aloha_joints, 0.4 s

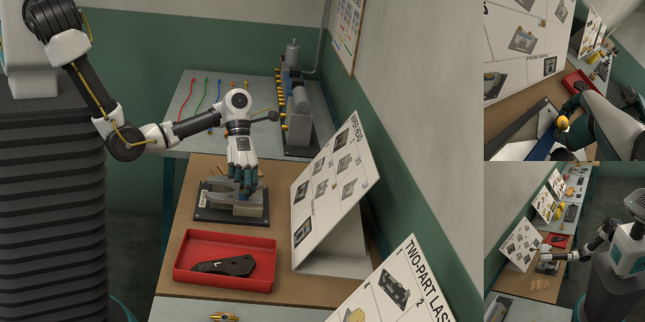R joints 21 9 86 -30 -110 89, 437 -395 80, 0 0 -100, -21 -98 0, 25, tips 16 26 124, 23 66 125, 7 67 125, -10 42 56, -22 42 51. Torso joints 435. Base. Camera -197 -1526 764, 43 80 -42, 89 -44 9
[0.367, 0.152, 1.494, -0.528, -1.920, 1.548, 0.26, 0.016, 0.026, 0.124, 0.023, 0.066, 0.125, 0.007, 0.067, 0.125, -0.010, 0.042, 0.056, -0.022, 0.042, 0.051, 0.435, 0.000, 0.000, 0.000]

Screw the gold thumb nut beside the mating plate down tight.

[0.096, 0.321, 1.854, -0.178, -1.538, 0.884, 0.40, 0.015, 0.020, 0.124, 0.023, 0.073, 0.126, 0.007, 0.072, 0.125, -0.010, 0.040, 0.064, -0.022, 0.040, 0.055, 0.435, 0.000, 0.000, 0.000]
